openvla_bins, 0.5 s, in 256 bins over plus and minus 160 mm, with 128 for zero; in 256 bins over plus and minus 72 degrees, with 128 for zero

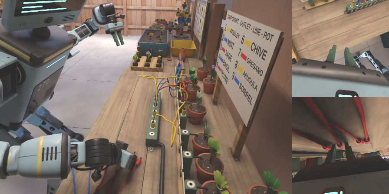R -59 223 715, 37 32 87, -84 -28 46, 27. L -159 -331 1166, 34 92 20, -64 38 -66, 27. Base. Camera 1370, 2 -86 -50

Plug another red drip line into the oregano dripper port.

128 128 128 128 128 128 1 128 128 128 128 128 128 62 128 128 128
